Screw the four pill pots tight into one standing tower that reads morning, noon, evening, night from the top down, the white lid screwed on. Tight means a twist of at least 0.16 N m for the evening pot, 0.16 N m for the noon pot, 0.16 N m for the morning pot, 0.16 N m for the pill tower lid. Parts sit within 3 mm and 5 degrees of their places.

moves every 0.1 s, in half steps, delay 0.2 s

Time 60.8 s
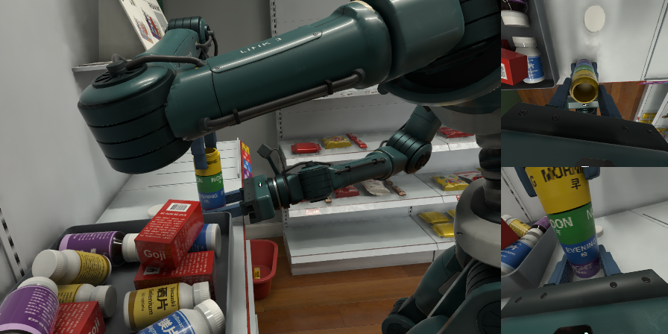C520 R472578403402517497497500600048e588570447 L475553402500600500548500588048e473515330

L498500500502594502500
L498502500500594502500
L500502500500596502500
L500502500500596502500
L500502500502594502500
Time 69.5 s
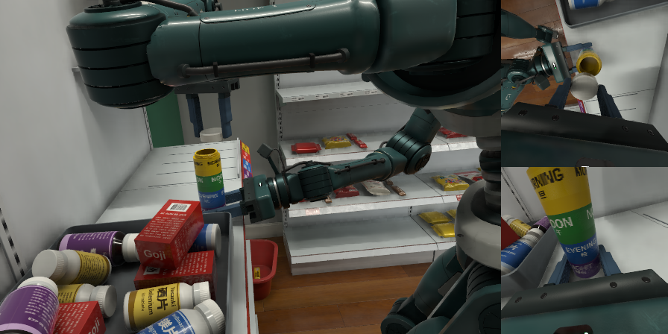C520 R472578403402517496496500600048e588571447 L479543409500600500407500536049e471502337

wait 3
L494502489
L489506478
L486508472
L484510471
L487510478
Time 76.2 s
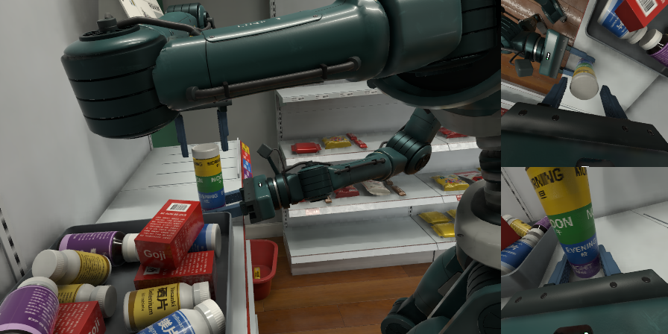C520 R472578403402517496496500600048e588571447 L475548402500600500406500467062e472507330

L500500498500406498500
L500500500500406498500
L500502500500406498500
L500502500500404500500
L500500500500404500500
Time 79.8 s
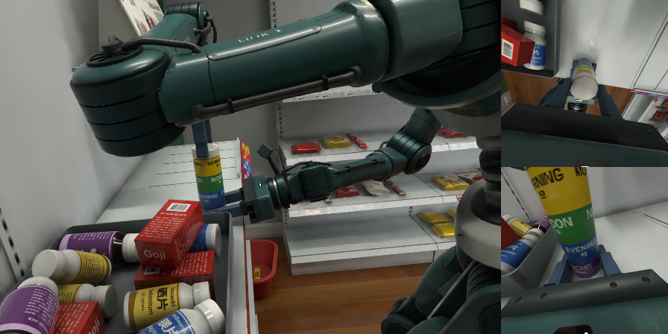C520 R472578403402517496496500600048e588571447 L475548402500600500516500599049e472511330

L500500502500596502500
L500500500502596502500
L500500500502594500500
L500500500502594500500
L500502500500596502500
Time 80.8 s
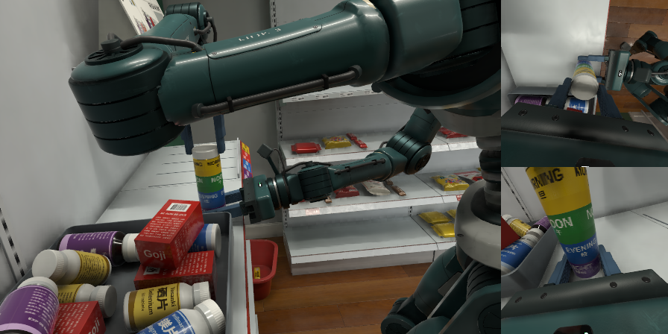C520 R472578403402517496496500600048e588571447 L475548402500600500595500468049e472511330

L498502500502596502500
L498502502502594502500
L498502502502596502500
L500502502504594503500
L500502502504590503500
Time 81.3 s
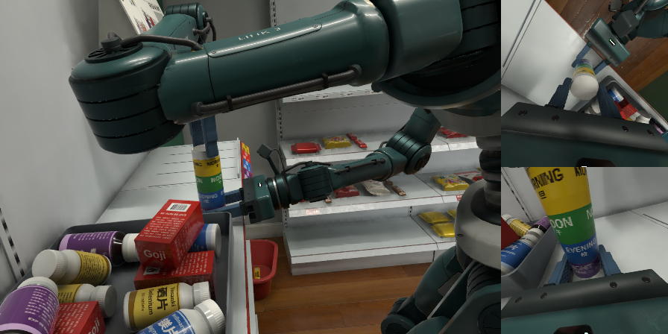C520 R472578403402517496496500600048e588571447 L475548402501600499537499407049e472511330

L500502502504584503500
L500500502504570501500
L500502502502558500500
L500502502502546500500
L500502502502536500500
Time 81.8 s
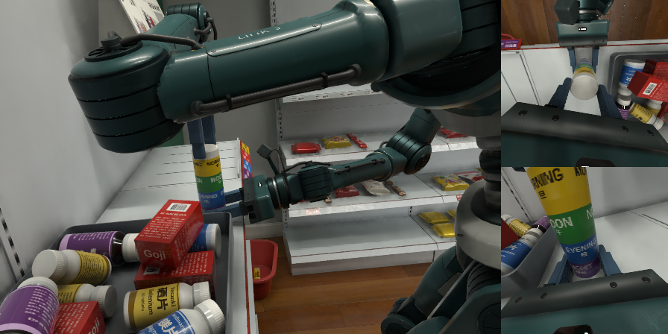C520 R472578403402518497497500600048e588571447 L475548402500600499469499405049e472511330

L500502502502522498500
L500502500502510498500
hold
hold
R500500500500498500518 L500502500500504500515
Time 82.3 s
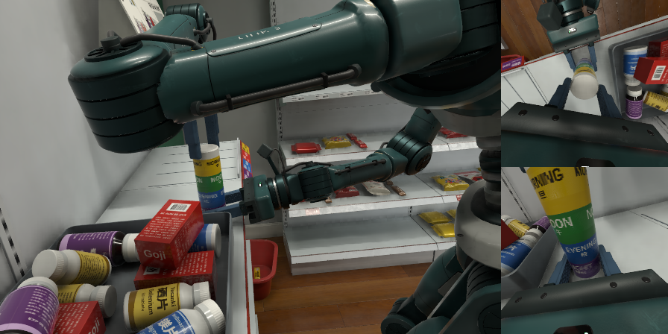C520 R472578403402517497497500600048e588571446 L475548402500600500454500411049e472511330

hold
hold
hold
R500500500500498500504 L500498500500500500506
R508500499 L500490500
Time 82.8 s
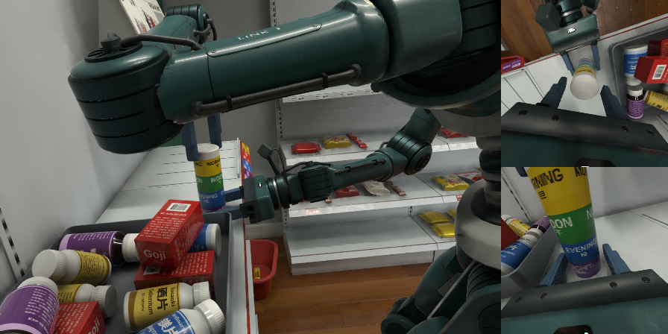C520 R472578403402517497497500600070e588571447 L475549402500600500453500412068e472511330

R518498501 L500480500
R536494501e529502510 L502462500e496466499
R550490501e538504516 L502444498e497444495
R559482509e545506525 L508436485e500442486
R560474519498500500500e544506533 L519438470500500500500e504450474
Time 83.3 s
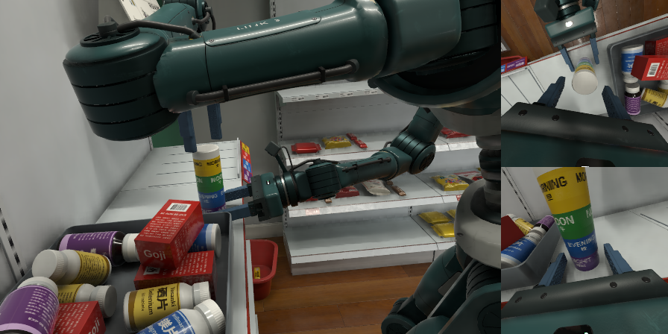C520 R479577404402517496496500600070e593572449 L475541402500600500453500412070e472504330

R552460532e538500544 L527448455e510456461
R544450545e529492553 L532458450e513470455
R539446552e524486558 L527472457
R535448550e520484554 L518482472
R524460540e516486541 L508492485
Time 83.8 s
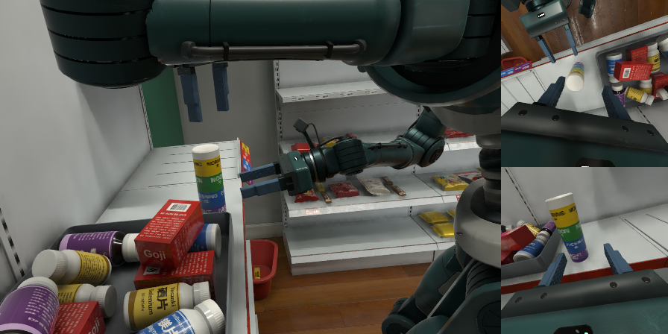C520 R493566413402518496496501600070e603571462 L482528392500600500453500412070e474495321

R516474527e510490526 L503498494
R506486513e504496513
R501496504e501498504
R500500500
hold
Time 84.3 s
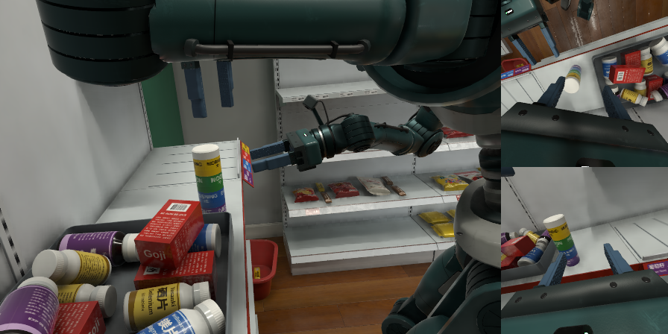C520 R497560419402517496496500600070e605569468 L483527390500600500453500412070e474494319

hold
hold
hold
hold
hold
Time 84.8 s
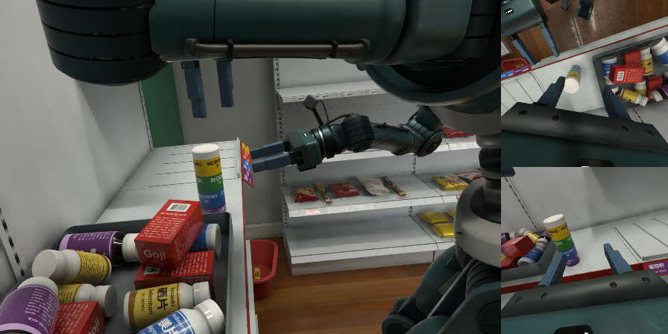C520 R497560419402517496496500600070e605569468 L483527390500600500453500412070e474494319

hold
hold
hold
hold
hold
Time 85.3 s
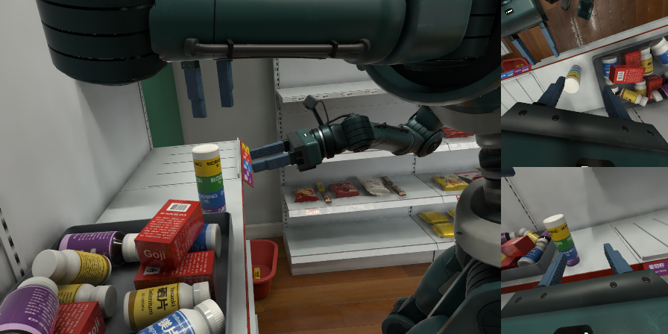C520 R497560419402517496496501600070e605569468 L483527390500600500453500412070e474494319

done
